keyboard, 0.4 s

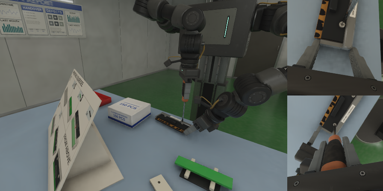R 181 225 588, 0 100 0, 2 0 100, 29. L 212 374 549, -42 79 45, 73 0 68, 58. Base. Camera 392, 0 36 93, 100 0 0

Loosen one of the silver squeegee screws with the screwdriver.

R> d2 e50 x29 L> x10
